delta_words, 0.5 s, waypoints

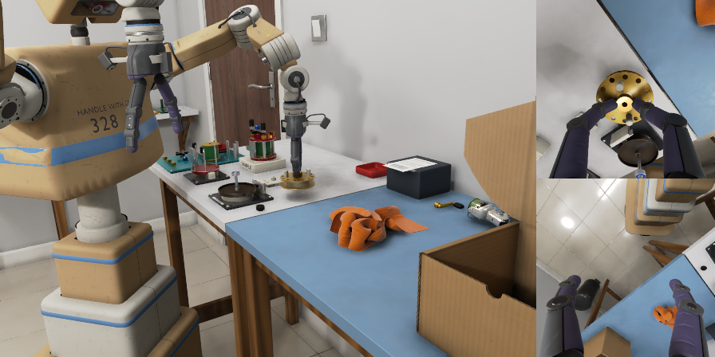R -197 153 803, 0 100 0, 31 0 95, 126, tips 0 -74 146, 0 74 147. L 58 344 1203, 0 100 0, -16 0 -99, 19, tips 0 17 146, 0 -19 146. Base. Camera 1236, -2 29 96, 100 5 0

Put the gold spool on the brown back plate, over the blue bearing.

R left 1 near 1 tipaway 0 L left 67 up 70 away 1 tipaway 0 close 15t500483493i500523490 B500500500
